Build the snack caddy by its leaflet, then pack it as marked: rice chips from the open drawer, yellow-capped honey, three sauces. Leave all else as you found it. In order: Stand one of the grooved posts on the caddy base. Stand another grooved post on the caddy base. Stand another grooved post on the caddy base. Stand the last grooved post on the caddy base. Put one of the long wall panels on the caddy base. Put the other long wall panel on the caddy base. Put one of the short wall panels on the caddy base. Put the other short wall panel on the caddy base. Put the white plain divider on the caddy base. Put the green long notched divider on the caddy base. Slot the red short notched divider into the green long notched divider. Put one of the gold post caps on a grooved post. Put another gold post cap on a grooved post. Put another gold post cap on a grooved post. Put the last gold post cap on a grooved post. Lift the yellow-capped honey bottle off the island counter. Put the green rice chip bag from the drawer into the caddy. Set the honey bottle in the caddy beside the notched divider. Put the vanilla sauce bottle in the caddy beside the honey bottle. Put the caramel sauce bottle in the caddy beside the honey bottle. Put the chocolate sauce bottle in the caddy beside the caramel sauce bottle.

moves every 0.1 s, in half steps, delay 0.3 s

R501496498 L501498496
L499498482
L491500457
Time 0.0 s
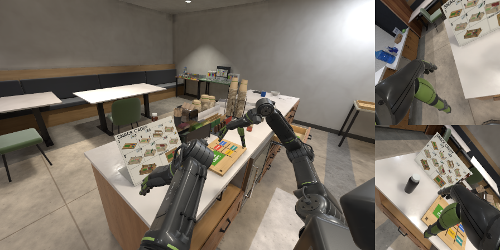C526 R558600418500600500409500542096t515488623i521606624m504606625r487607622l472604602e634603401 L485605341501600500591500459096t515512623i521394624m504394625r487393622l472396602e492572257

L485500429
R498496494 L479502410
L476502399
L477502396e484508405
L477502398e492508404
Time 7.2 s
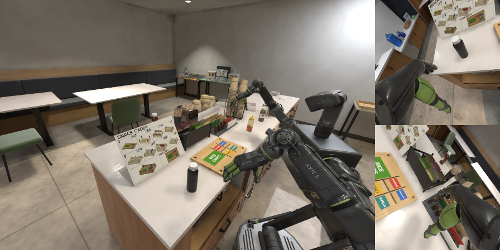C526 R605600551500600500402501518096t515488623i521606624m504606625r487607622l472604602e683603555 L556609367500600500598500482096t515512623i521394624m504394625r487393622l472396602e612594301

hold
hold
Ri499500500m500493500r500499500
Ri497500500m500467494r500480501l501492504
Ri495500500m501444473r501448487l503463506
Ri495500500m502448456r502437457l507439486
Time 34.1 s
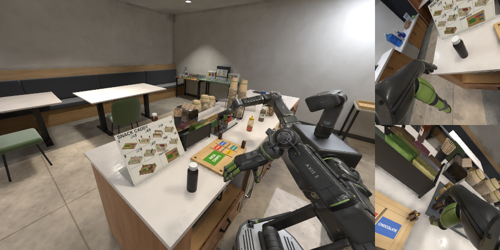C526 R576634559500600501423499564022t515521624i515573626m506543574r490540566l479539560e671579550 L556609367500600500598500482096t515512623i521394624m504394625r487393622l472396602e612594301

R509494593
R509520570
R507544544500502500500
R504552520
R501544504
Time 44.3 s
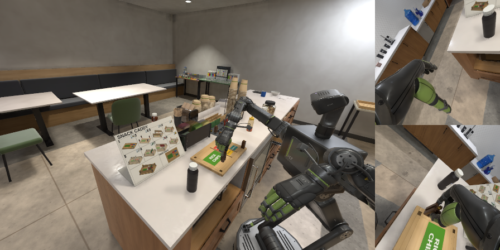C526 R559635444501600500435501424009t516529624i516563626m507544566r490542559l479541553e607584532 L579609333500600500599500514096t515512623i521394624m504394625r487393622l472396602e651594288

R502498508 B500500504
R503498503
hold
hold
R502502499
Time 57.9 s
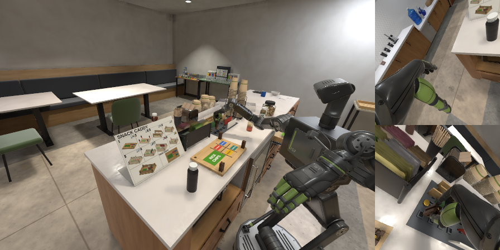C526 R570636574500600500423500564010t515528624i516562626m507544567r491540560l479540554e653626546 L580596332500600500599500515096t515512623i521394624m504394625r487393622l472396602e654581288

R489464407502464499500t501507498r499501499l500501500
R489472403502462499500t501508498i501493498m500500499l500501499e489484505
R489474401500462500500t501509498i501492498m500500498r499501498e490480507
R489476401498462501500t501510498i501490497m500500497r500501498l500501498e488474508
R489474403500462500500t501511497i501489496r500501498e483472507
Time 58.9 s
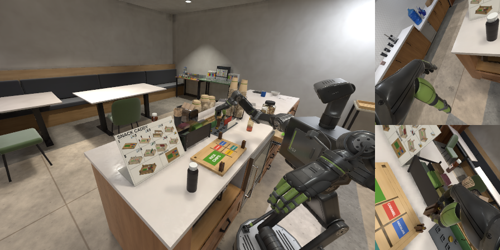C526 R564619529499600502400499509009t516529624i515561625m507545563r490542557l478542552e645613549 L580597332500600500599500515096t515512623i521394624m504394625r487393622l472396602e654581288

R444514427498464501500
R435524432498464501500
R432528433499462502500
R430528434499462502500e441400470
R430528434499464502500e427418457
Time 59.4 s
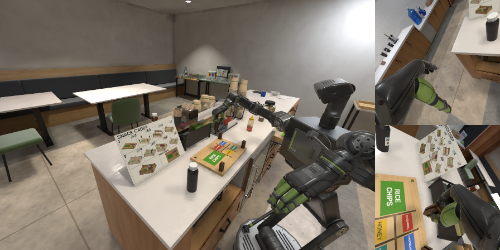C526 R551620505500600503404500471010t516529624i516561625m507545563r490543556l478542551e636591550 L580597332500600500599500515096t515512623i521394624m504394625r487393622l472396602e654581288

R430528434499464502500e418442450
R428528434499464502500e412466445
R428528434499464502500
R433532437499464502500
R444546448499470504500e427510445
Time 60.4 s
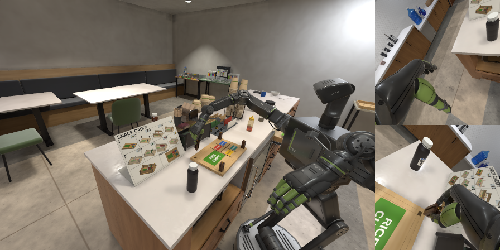C526 R519640474498600502436500423009t516529624i516561625m507545563r490543556l478542551e598572525 L580597332500600500599500515096t515512623i521394624m504394625r487393622l472396602e654581288

R500508500t500505499i500495499m499499501r500500501l501500501
Rm499499502r500499502l501499502
R502498499m500499503
Rr500499502
hold
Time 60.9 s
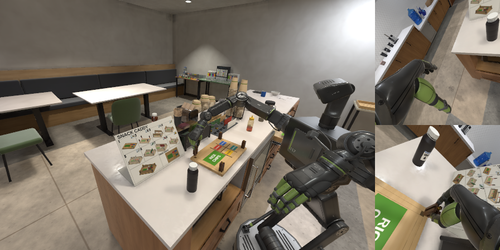C526 R518648474498600502437500423010t515529624i515562626m506544564r490542557l478541552e597574524 L580597332500600500599500515096t515512623i521394624m504394625r487393622l472396602e654581288

hold
hold
hold
R504498501
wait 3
R502506501496498501500
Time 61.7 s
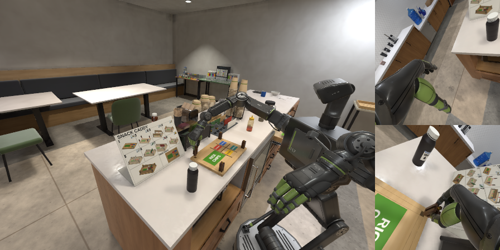C526 R519648474498600502436500423010t515529624i515562626m507544566r490541559l479541553e597574525 L580597332500600500599500515096t515512623i521394624m504394625r487393622l472396602e654581288

R505514503494496502500
R505516503
R502510501498498501500
R502504499
R502504501
R502506499e496496493
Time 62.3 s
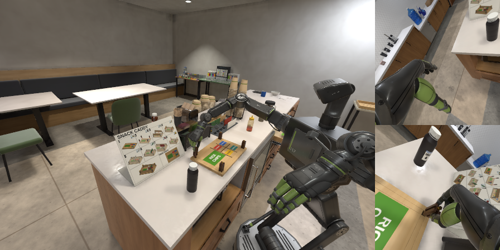C526 R519651475497600499438498422010t515529624i515562626m507544566r490541559l479541553e597577526 L580597332500600500599500515096t515512623i521394624m504394625r487393622l472396602e654581288

R502508499e493496492
R502508499e493496492
R502512501e494500494
R502510501e494500494
R502508501e496498495
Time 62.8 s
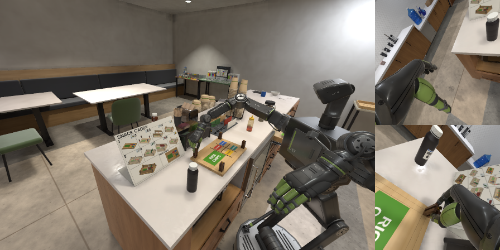C526 R519654475497600499438497421010t515529624i515562626m507544566r490541559l479541553e597577525 L580596332500600500599500515096t515512623i521394624m504394625r487393622l472396602e654581288

Ri501494498m500500501l500500501
Rt500507499i501493498
Rt500508498i501492497m500500499r500501499l500500499
Rt500509498i501491497m500501498r500501498l500501498
R502502501t500507498i501493498m500500498
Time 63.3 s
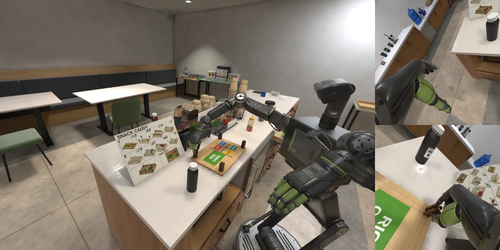C526 R519655474497600499438497421009t515529624i515562625m507544566r490542559l478541554e596576524 L580597332500600500599500515096t515512623i521394624m504394625r487393622l472396602e654581288

Rt500502500i500498500m500500501r500499500l500500501
R502500501t500499500i500501500r500499501
Rt500496500i500503500
Rt500495500i500505500r500500501
Rt500491500i500511500m500500502r500499503l500500502
Rt500495500i500509500r500498503l500500503
Ri500505500r500498503l501498505
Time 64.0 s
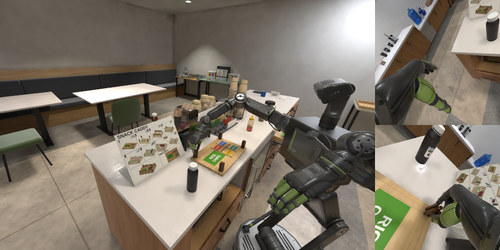C526 R519656475497600499438497421014t515525624i515565625m507544566r490541559l478541554e596576524 L580597332500600500599500515096t515512623i521394624m504394625r487393622l472396602e654581288

Rm499500506r500499503l501498503
Rt500501500l501499503
Rr500500502
R502496499m500500502
R502494499r500501501
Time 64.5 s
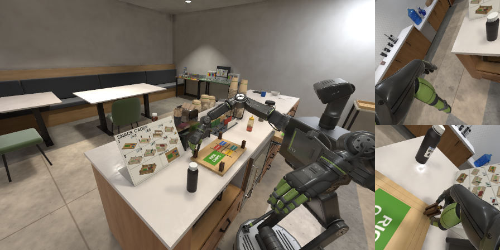C526 R519655475497600499438497421023t515521624i515573626m506544572r490539563l479539558e596576524 L580597332500600500599500515096t515512623i521394624m504394625r487393622l472396602e654581288

R504486499r500501501
R504478501
R502468501r500500501
R502458499
R502444499
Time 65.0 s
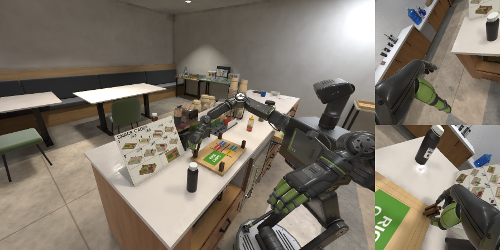C526 R519653475497600499438497421022t515521624i515573626m506544574r490540565l479539560e597575524 L580597332500600500599500515096t515512623i521394624m504394625r487393622l472396602e654581288

R504432499
R504424501
R504426501
R502454499
R502484499
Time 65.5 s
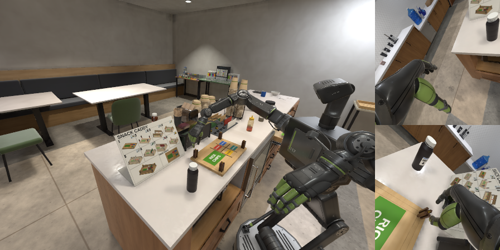C526 R519638475497600499438497421022t515521624i515573626m506544574r490540566l479539560e600569525 L580597332500600500599500515096t515512623i521394624m504394625r487393622l472396602e654581288

hold
hold
hold
R502496501500502500500
R504492507
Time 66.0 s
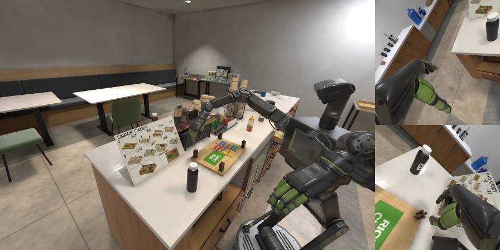C526 R519632475497600499438497421022t515521624i515573626m506544574r490540566l479539560e601566525 L580597332500600500599500515096t515512623i521394624m504394625r487393622l472396602e654581288

R508488512500502500500
R510482520502504499500
R512478526504506499500
R516474533503506497500
R519470536501508498500
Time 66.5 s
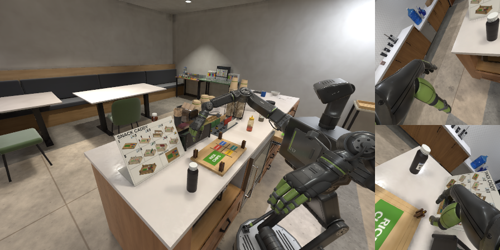C526 R520630477497600500437498423022t515521624i515573626m506544574r490540566l479539560e603565526 L580597332500600500599500515096t515512623i521394624m504394625r487393622l472396602e654581288

R523468541503510497500
R528466546503512497500e534482517
R533466548503512497500
R536466550503514497500
R538466551503516495500
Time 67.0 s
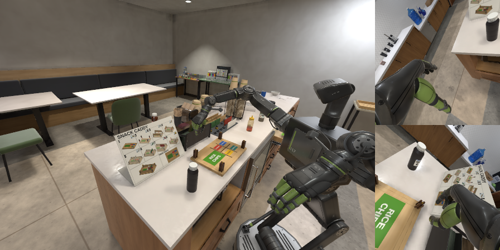C526 R525622488500600502430501428022t515521624i515573626m506544574r490540566l479539560e611562531 L580597332500600500599500515096t515512623i521394624m504394625r487393622l472396602e654581288

R543468552502516493500
R547472551500516494500
R550474548500518494500
R551478543498518494500
R549482537498518494500
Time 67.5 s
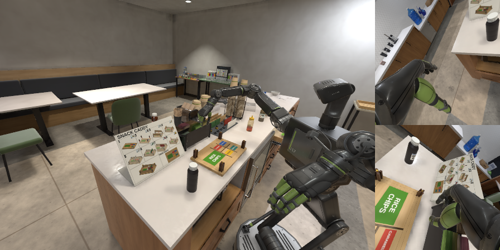C526 R536614502504600503421505439022t515521624i515573626m506544574r490540566l479539560e624562539 L580597332500600500599500515096t515512623i521394624m504394625r487393622l472396602e654581288

R549488531498518492500
R547492525498516492500
R546496520496516493500
R541498513496516493500
R537498505496514493500
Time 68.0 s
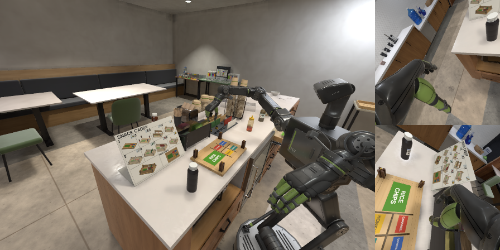C526 R549610511510600500412508453022t515521624i515573626m506544574r490540566l479539560e637569546 L580597332500600500599500515096t515512623i521394624m504394625r487393622l472396602e654581288

R535498498496512495500e514542512
R529500493499512496500e508550512
R523500487499510496500e498548509
R520496483499508498500e491542505
R516496478499508498500e486540502
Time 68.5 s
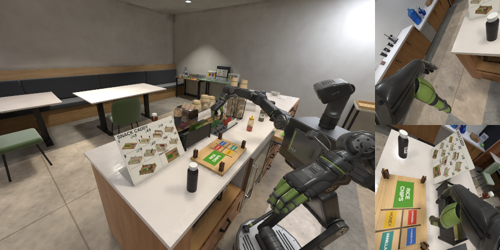C526 R559610512514599494406511466022t515521624i515573626m506544574r490540566l479539560e642581550 L580596332500600500599500515096t515512623i521394624m504394625r487393622l472396602e654581288

R513492475500508500500e479536500
R511490474502508501500e479534498
R507486475503506503500e477532494
R505484474504506505500e473524494 Le502498501
R505482474504506505500e469520493
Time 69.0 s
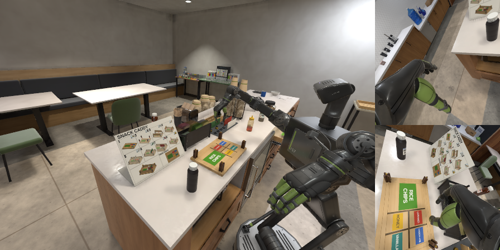C526 R562609506514599493404511473022t515521624i515573626m506544574r490540566l479539560e638591551 L580597332500600500599500515096t515512623i521394624m504394625r487393622l472396602e654581288

R505480474504506505500e469516493
R503480474504506507500e471510494
R501478477504506507500e473504494
R502478480504504507500e475502493
R503480482504504507500e477500492
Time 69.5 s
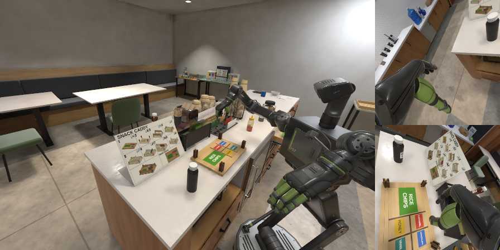C526 R562604499507600496402506480022t515521624i515573626m506544574r490540566l479539560e630596549 L580597332500600500599500515096t515512623i521394624m504394625r487393622l472396602e654581288

R504482484504504505500e479500494
R502484487502504506500
R503488491502502506500
R504490493
R503492495502502501500
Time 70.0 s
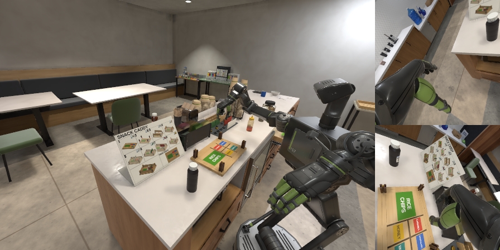C526 R562600495502600499401502483022t515521624i515573626m506544574r490540566l479539560e624596547 L580597332500600500599500515096t515512623i521394624m504394625r487393622l472396602e654581288

hold
R502498499500500500500
hold
hold
B496498502
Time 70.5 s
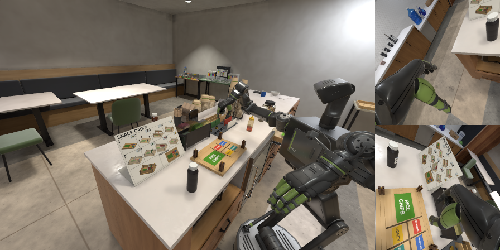C526 R562599494500600500401500484022t515521624i515573626m506544574r490540566l479539560e623596546 L580597332500600500599500515096t515512623i521394624m504394625r487393622l472396602e654581288

B485493508
B471487515
B460481521
B454478523
B455478523
B462482520
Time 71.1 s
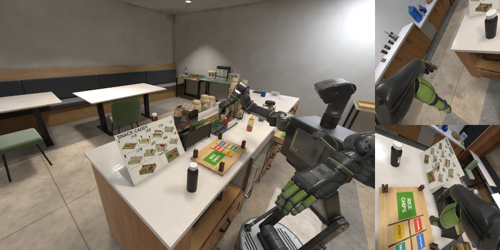C526 R568599495501600500402501480022t515521624i515573626m506544574r490540566l479539560e629596551 L593597334500600500598500519096t515512623i521394624m504394625r487393622l472396602e670581294

B474488514
B488494506
B493492505
B485483511
B475472518
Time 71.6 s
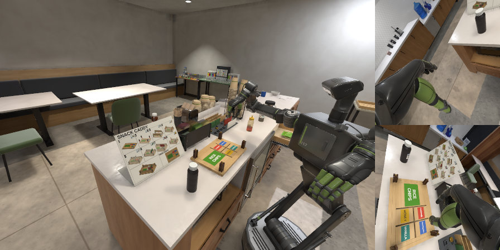C526 R581599502500600500403500474022t515521624i515573626m506544574r490540566l479539560e635597558 L616596343500600500597500525096t515512623i521394624m504394625r487393622l472396602e693581306

R519494521 B469466521
B469467520
B475475515
B487487508
hold
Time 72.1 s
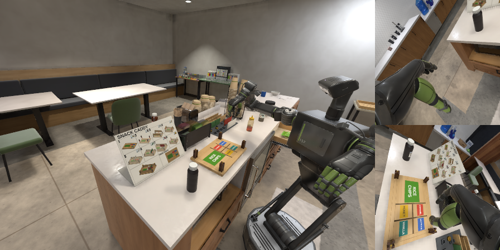C526 R586598512500600500405500469022t515521624i515573626m506544574r490540566l479539560e638596573 L631595356499600499595501531096t515512623i521394624m504394625r487393622l472396602e710581322

hold
hold
hold
hold
hold
